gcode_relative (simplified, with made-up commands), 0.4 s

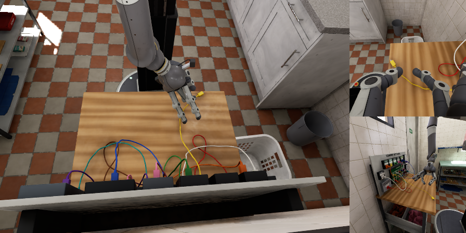R 423 94 912, 11 68 -73, 99 -17 -1, 24, tips 0 -25 176, 30 125 156, 0 23 178, -30 124 157. Camera 862 -120 1565, -45 17 -88, 16 98 11

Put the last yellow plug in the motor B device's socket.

G91 G1 X-29.5 Y12.1 Z-31.2 A-0.1 B0.1 C14.5 S23.9
